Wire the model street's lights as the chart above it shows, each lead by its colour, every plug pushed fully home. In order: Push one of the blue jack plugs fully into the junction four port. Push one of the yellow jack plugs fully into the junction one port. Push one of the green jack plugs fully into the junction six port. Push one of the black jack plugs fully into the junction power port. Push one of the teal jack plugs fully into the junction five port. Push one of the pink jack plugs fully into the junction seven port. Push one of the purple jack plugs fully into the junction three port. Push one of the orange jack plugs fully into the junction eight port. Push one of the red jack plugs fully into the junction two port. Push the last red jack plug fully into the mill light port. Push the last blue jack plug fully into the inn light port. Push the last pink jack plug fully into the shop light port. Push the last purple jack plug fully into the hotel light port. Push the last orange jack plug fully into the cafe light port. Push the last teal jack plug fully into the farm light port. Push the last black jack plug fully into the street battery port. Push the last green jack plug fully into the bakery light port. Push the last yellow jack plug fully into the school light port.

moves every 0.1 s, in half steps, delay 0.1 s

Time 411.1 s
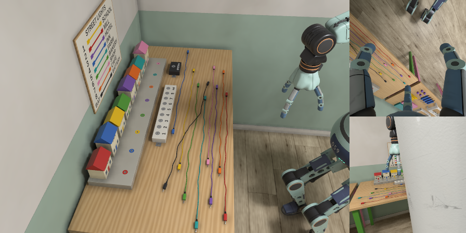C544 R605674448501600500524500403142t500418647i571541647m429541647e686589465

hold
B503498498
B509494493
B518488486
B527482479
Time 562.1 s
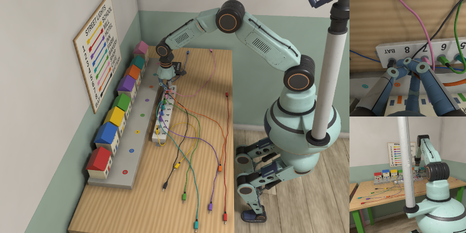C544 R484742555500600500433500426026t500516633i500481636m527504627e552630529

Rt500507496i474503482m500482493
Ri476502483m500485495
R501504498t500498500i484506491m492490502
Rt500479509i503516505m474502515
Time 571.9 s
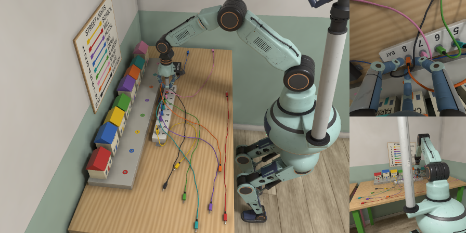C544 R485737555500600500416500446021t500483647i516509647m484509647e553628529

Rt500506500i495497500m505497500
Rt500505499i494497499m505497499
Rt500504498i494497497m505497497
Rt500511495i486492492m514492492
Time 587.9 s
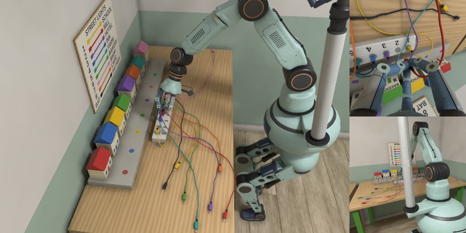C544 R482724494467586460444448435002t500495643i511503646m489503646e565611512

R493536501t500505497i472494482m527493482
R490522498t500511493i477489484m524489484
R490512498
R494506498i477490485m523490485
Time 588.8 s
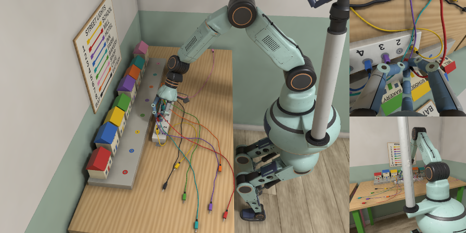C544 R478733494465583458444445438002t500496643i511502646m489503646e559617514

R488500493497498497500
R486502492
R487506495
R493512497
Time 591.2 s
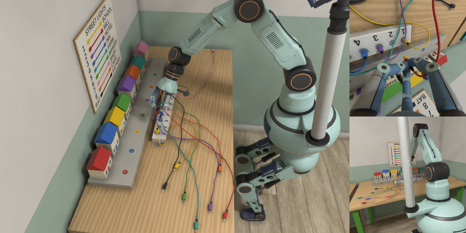C544 R477721494462581455446441440002t500496643i511502646m489503646e564611513

R488492493
R492500494
R496502498
hold
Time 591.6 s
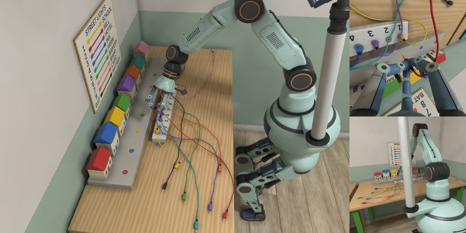C544 R475719493462581455446441440002t500496643i511502646m489503646e564611513

R500500500
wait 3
R493520501499500502500
R488540504
R490550504
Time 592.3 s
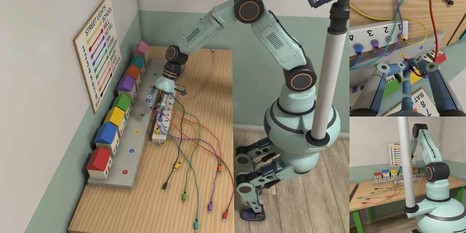C544 R474721493462581455446441440002t500496643i511502646m489503646e563613513

R496550505
R503542503
R510530502
R522518500
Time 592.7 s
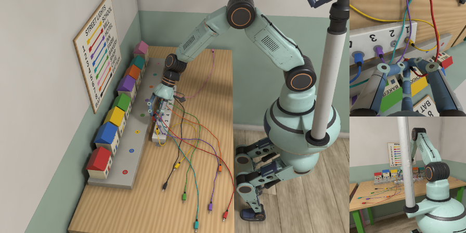C544 R473731494461580455446441440002t500496643i511502646m489503646e557618514

R535508499
R544502499
R548498498
R550500499
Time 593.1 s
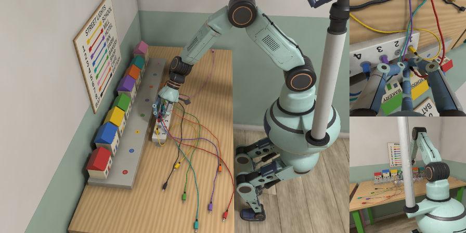C544 R480733493461580455446440440002t500496643i511502646m489503646e559616514

R543500500
R514496503
R482492506
R462492508
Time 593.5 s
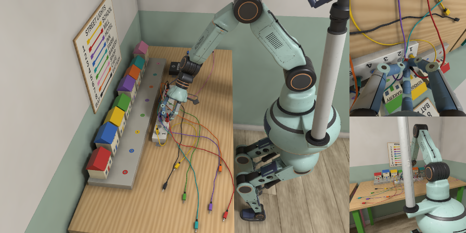C544 R488733494461580455446440440002t500496643i511502646m489503646e563612514

R456494508
R466502503
R481510499
R488510497
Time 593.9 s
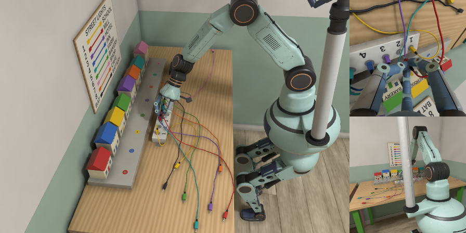C544 R480732495462581455446441440002t500496643i511502646m489503646e560616515

hold
R498502499
hold
hold
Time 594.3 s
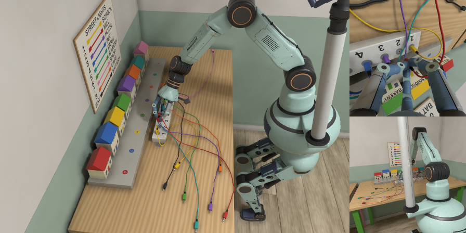C544 R478733495461580455446441440002t500496643i511502646m489503646e559617515

R504482500502500496500
R509464499504498491500
R508454501
R502450501
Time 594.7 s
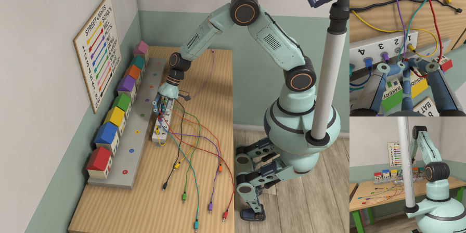C544 R479728495465583456444444439002t500496643i511502646m489503646e561615514

R493454497
R484466496
R479482493
R480496492
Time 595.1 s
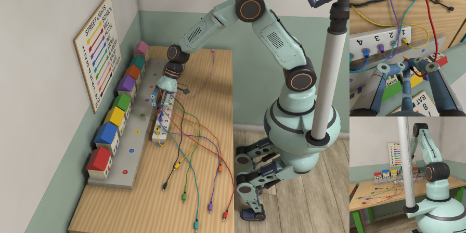C544 R477720494465583456444444439002t500496643i511502646m489503646e565611513

R485500494
R493500497
hold
R500502500
hold
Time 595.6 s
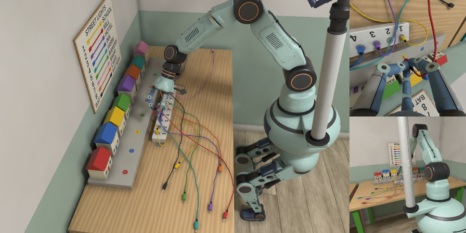C544 R475720493465583456444444439002t500496643i511502646m489503646e563612513

hold
R501500498501516498500
R502502496501532498500
R502504494502540501500
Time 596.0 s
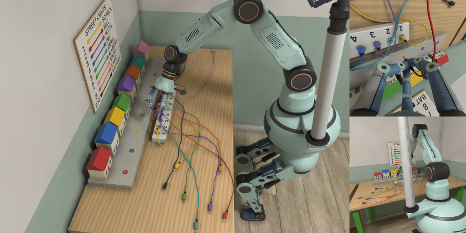C544 R475720493464583458441444441002t500496643i511502646m489503646e564612512

R503504493502546501500
R503506493500550500500
R502508494500550500500
R502510494500540500500
